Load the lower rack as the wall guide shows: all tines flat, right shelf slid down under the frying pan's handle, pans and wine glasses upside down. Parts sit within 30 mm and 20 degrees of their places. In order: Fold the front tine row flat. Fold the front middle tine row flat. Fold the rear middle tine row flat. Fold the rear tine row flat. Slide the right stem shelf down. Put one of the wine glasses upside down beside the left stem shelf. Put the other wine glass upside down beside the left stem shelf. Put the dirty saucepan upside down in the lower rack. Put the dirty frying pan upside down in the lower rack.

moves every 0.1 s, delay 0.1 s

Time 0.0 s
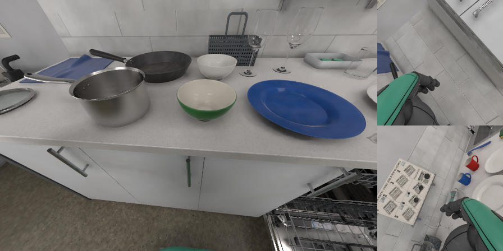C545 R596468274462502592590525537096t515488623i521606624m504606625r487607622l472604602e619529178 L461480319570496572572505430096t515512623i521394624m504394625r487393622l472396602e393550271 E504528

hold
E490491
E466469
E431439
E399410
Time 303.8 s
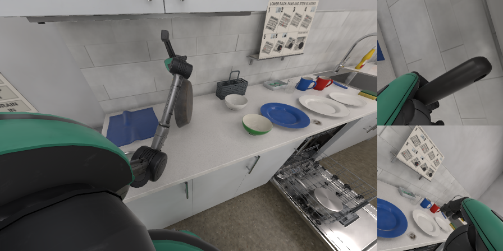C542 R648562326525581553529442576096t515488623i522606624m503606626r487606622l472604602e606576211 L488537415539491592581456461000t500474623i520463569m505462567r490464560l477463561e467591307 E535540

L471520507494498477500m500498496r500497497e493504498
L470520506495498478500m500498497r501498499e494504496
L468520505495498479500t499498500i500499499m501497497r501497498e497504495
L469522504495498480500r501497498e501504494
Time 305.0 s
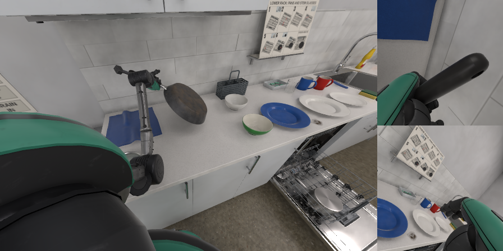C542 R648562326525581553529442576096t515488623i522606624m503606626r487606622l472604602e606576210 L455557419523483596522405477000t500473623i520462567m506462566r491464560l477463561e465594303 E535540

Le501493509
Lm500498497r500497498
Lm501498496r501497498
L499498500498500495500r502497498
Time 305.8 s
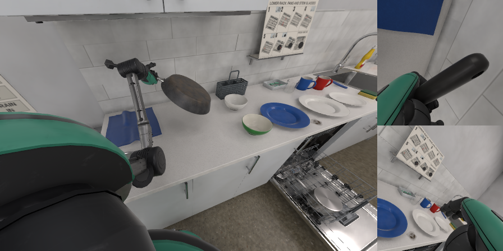C542 R648561326525581553529442576096t515488623i522606624m503606626r487606622l472604602e606576211 L453550417521483596511403480000t500473623i520462567m506461566r491463560l477463561e466591307 E535540

L505497500498500495500 B520484481
B525480476
B530476471
L502498500497499494500 B533473466
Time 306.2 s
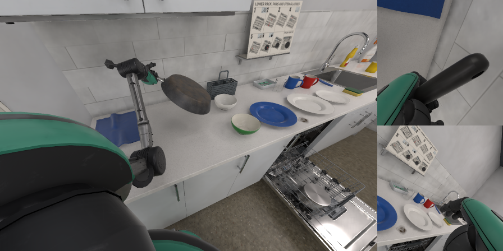C542 R648561326525581553529442576096t515488623i522606624m503606626r487606622l472604602e606576211 L453550417521483596510402480000t500473623i520462567m506461566r491463560l477463562e466591307 E535540

B536470463
B539468461
L501497498 B541466459
L501497498499500495500 B542465458
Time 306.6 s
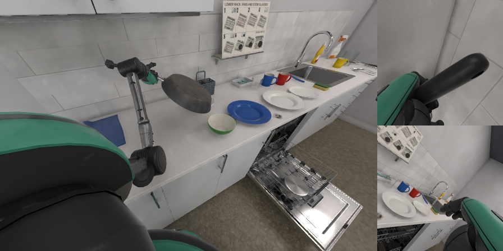C542 R648561326525581553529442576096t515488623i522606624m503606626r487606622l472604602e606576211 L453551417520484597509402481000t500473623i520462567m506461566r491463560l477463562e467590307 E535540

B542465457
B542465458
B541466458
B540467460
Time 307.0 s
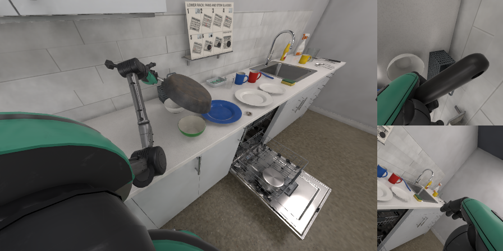C542 R648562326525581553529442576096t515488623i522606624m503606626r487606622l472604602e606576210 L453550417520483596509402481000t500473623i520462567m506461566r491463560l477463562e466591306 E535540

B537470463
B534472467
B530476470
B526479474
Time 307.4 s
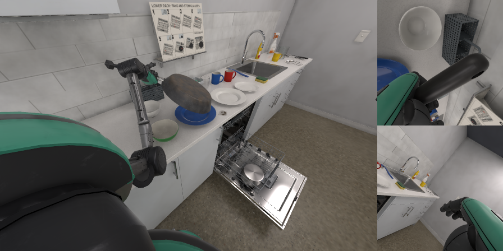C542 R648562326525581553529442576096t515488623i522606624m503606626r487606622l472604602e605576210 L453550417520483596510402481000t500473623i520462567m506461566r491463560l477463562e466591306 E535540

B521483479
B516487484
B510492489
B505496495
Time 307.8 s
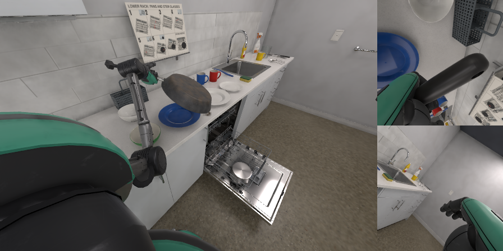C542 R648562326525581553529442576096t515488623i522606624m503606626r487606622l472604602e605576210 L453550417520483596510402481000t500473623i520462567m506461566r491463560l477463562e465591306 E535540

B504499498
B506501496
B511502491
B515502487
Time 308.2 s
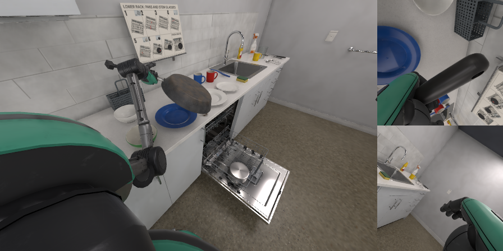C542 R648561326525581553529442576096t515488623i522606624m503606626r487606622l472604602e606576211 L453550417520482596509402480000t500473623i520462567m506461566r491463560l477463562e467591307 E535540

B521502484
B525502480
B529503477
B532503474
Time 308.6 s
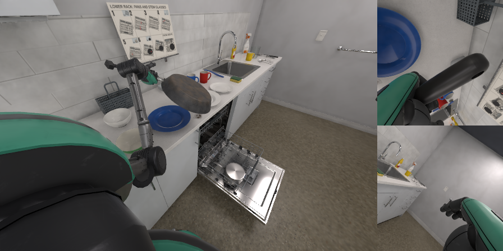C542 R648562326525581553529442576096t515488623i522606624m503606626r487606622l472604602e606576211 L453550417521483596509402480000t500473623i520462567m506461566r491463560l477463562e466591307 E535540

B536503471
B539503469
B541504467
B543504466
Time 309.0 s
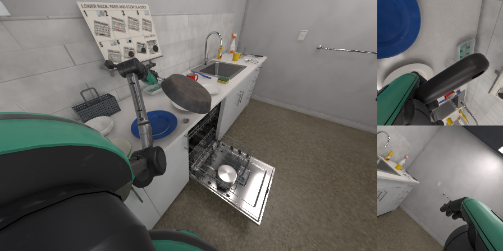C542 R648561326525581553529442576096t515488623i522606624m503606626r487606622l472604602e606576211 L453550417520483596509402480000t500473623i520462567m506461566r491463560l477463562e467591307 E535540

B544503465
B544503465
B544503464
B544504465
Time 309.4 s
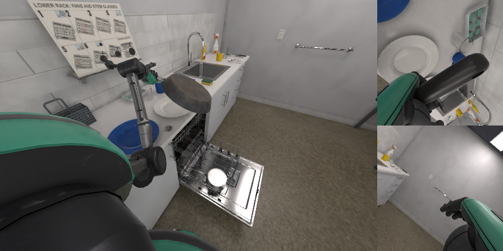C542 R648562326525581553529442576096t515488623i522606624m503606626r487606622l472604602e606576210 L453551417520483596509402481000t500473623i520462567m506461566r491463560l477463562e466591306 E535540

B543503466
B540503468
B538503469
B535504472
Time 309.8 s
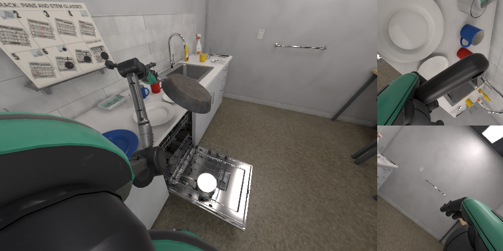C542 R648562326525581553529442576096t515488623i522606624m503606626r487606622l472604602e606576210 L453551417520483596509402481000t500473623i520462567m506461566r491463560l477463562e466591306 E535540

B532503474
B528502477
B525502480
B520502485
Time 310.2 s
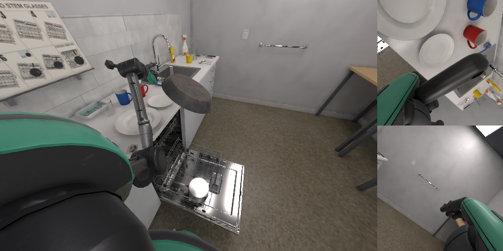C542 R648562326525581553529442576096t515488623i522606624m503606626r487606622l472604602e606576210 L453551417520483596509402481000t500473623i520462567m506461566r491463560l477463562e466591306 E535540

B515502488
B510501492
hold
hold
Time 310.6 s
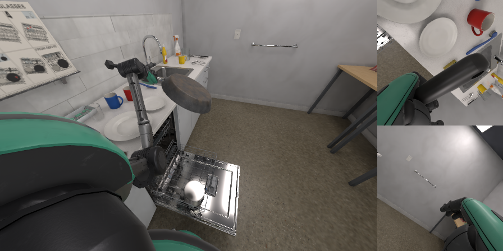C542 R648562326525581553529442576096t515488623i522606624m503606626r487606622l472604602e605576210 L453551417520483596509402481000t500473623i520462567m506461566r491463560l477463562e466591306 E535540

hold
hold
hold
L500499500497500495500
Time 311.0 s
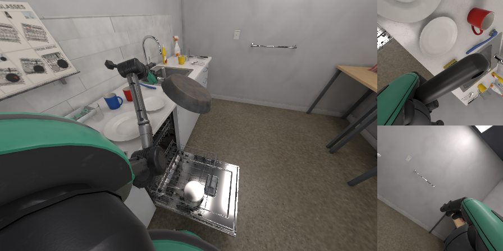C542 R648562326525581553529442576096t515488623i522606624m503606626r487606622l472604602e606576211 L453550417520482596509402480000t500473623i520462567m506461566r491463560l477463562e466591307 E535540

L500498500
hold
hold
hold
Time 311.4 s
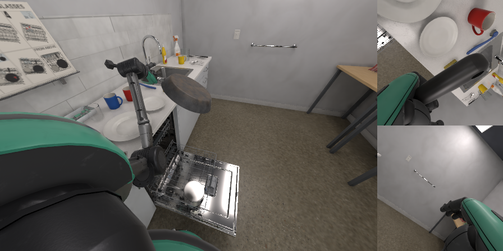C542 R648562326525581553529442576096t515488623i522606624m503606626r487606622l472604602e606576210 L453550417520483596509402481000t500473623i520462567m506461566r491463560l477463562e466591307 E535540

hold
hold
hold
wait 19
L510515501496501495500
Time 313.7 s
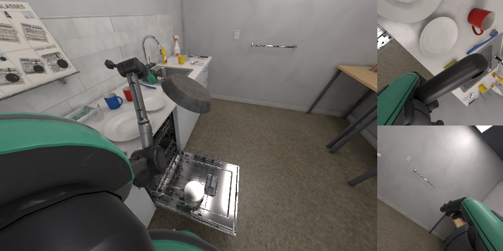C542 R648562326525581553529442576096t515488623i522606624m503606626r487606622l472604602e606576211 L453550417520483596509402481000t500473623i520462567m506461566r491463560l477463562e466591307 E535540

L520533504494502494500
L526545506493502494500
L525544506494502494500e507510483
L525544505494502494500e505509485
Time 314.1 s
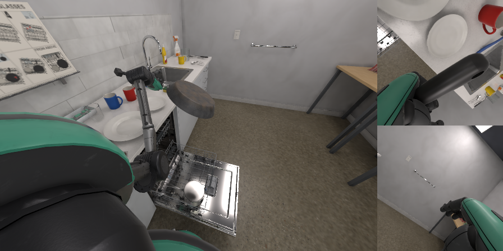C542 R648562326525581553529442576096t515488623i522606624m503606626r487606622l472604602e606576211 L459562419522487597508401485000t500473623i520462567m506461566r491463560l477463562e469593303 E535540

L524543505493502494500e507507487
L525543505493502493500e510504490
L525542505493502494500e510502492
L525543505493502494500e509501494
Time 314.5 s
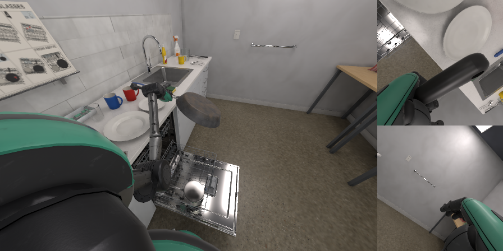C542 R648562326525581553529442576096t515488623i522606624m503606626r487606622l472604602e606576211 L470581421524491597506401490000t500473623i520462567m506461566r491463560l477463562e471596297 E535540

L524543506493502494500e508500496
L524543506493503493500e507499498
L525543505493503494500e506497501
L525543505492502494500
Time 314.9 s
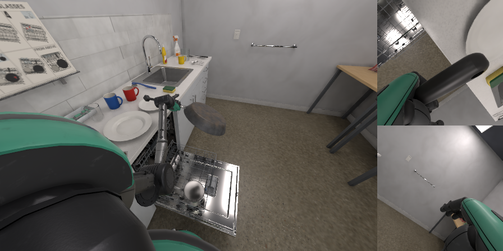C542 R648562326525581553529442576096t515488623i522606624m503606626r487606622l472604602e606576211 L480599424527496596503400495000t500473623i520462567m506461566r491463560l477463562e474597295 E535540

L525543505492502494500
L524542506493502493500
L524543505493502494500
L524542506492502494500
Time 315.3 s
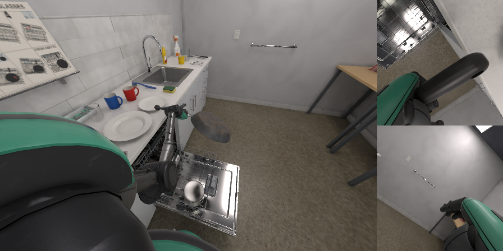C542 R648562326525581553529442576096t515488623i522606624m503606626r487606622l472604602e606576211 L490618427530502595502400501000t500473623i520462567m506461566r491463560l477463562e476595297 E535540

L523539505492502494500
L514524503
L505508500
hold
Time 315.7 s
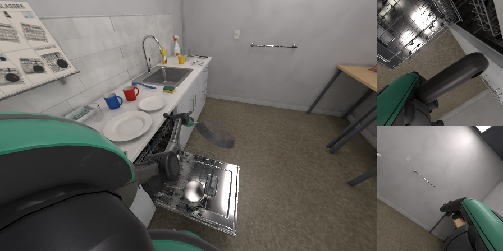C542 R648562326525581553529442576096t515488623i522606624m503606626r487606622l472604602e606576210 L499634429532506594500400506000t500473623i520462567m506461566r491463560l477462562e477591302 E535540

hold
hold
hold
R500500499 L500498500
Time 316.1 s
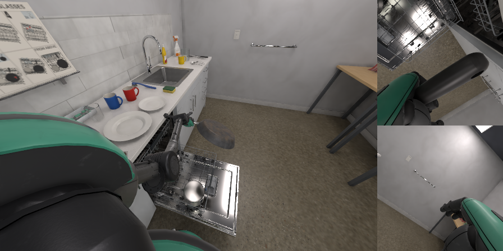C542 R648562326525581553529442576096t515488623i522606624m503606626r487606622l472604602e606576211 L500634429532506594500400507000t500473623i520462567m506461566r491463560l477462562e477591303 E535540

R500503499 L500501500
R500507499e500508500 L499505500e503506501
R499511499e501514501 L499510499e506513500
R500516499e502519501 L500516499e507519499
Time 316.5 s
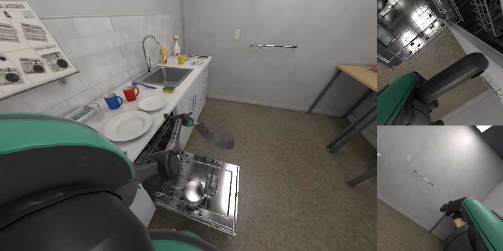C542 R648562326525581553529442576096t515488623i522606624m503606626r487606622l472604602e606576210 L499635429532506594500400506000t500473623i520462567m506461566r491463560l477462562e477591303 E535540

R501517499e502521501 L500517500e507520500
R500522499e502525501 L500520500496500495500e507523500
R499526499e502527501 L500524499e507526500
R499528499500500500500e501529500 L500527499496500496500e506526501
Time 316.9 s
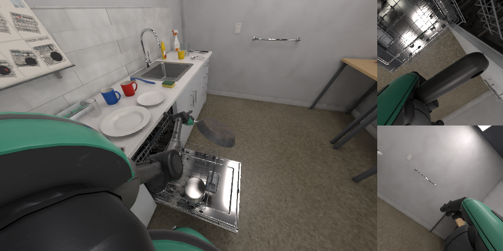C543 R647562324525581553529442576096t515488623i522606624m503606626r487606622l472604602e605576209 L498635427533507594500400507000t500473623i520462567m506461566r491463560l477462562e479591300 E535540

R500528499e501528500 L500527500e507526501
R500526499e502527501 L500525499e507526500
R500523499500500500500e503526501 L499521500e507527499
R500524499e503526501 L499522500e506527500
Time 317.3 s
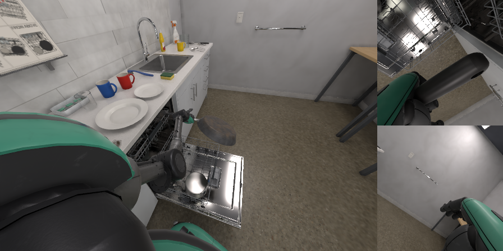C545 R644563321525581553529442576096t515488623i522606624m503606626r487606622l472604602e604577206 L496636424533508594501400508000t500473623i520462567m506461566r491463560l477462562e479591297 E535540

R500524499e503527501 L500523499e507527500
R500524499e503527501 L500523499e507528499
R500523499e504527502 L500522500e507528500
R500523499500500500500e504527502 L500522500e507528500
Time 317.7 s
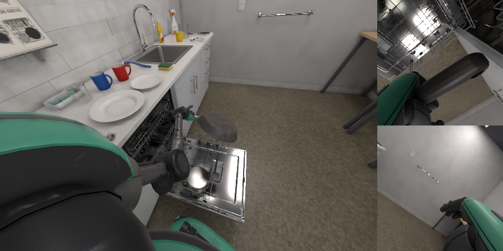C546 R642562318524582552529442576096t515488623i522606624m503606626r487606622l472604602e603577203 L493635420532508594501400508000t500473623i520462567m506461566r491463560l477462562e480591293 E535540

R499524499e504528502 L500523499e508528500
R499525499e504528501 L500523499e508528500
R500523499e504527502 L500521500496500496500e507528500
R500522499e505527502 L500521500e507528501
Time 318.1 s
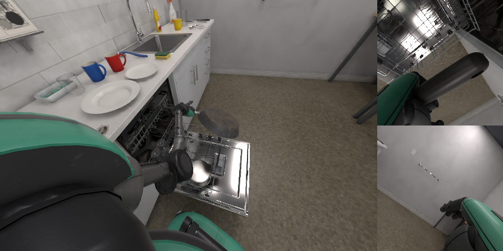C549 R639560314524582552529442577096t515488623i522606624m503606626r487606622l472604602e602577199 L489633416532508594501400508000t500473623i520462567m506461566r491463560l477462562e480592289 E535540

R500523499e505528502 L500522500e508529500
R499525499e505529502 L500523499e508530500
R500524499e505529503 L500523500e509530500
R500523499e506528503 L499522500e509530500
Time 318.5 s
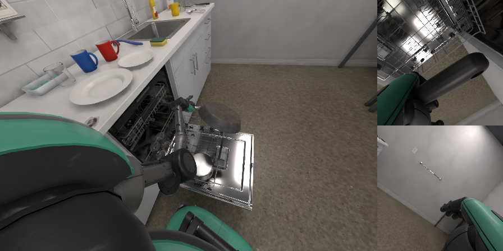C551 R635558310524582553528442577096t515488623i522606624m503606626r487606622l472604602e601576196 L485631411531509594501400509000t500473623i520462567m506461566r491463560l477462562e479592284 E535540

R500522499e506528503 L499521500e509530501
R499523499499500500500e506528503 L500522499e509530500
R499522499e506528503 L500521500e509530501
R500522499e506529503 L500521500e509530501
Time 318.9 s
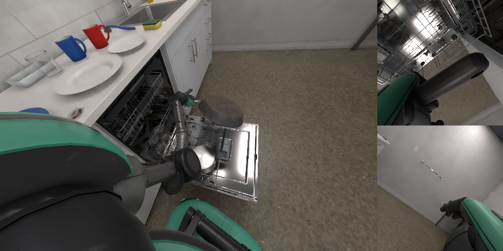C554 R631554306523582552528443577096t515488623i522606624m503606626r487606622l472604602e600574192 L480627406531509595501400509000t500473623i520462567m506461566r491463560l477462562e479591279 E535540

R500522499e506529503 L500520500e509530501
R500522499e506529503 L500520500e510530501
R499521499e507529502 L500520500e510530502
R499521498e507529502 L500519500e510530502
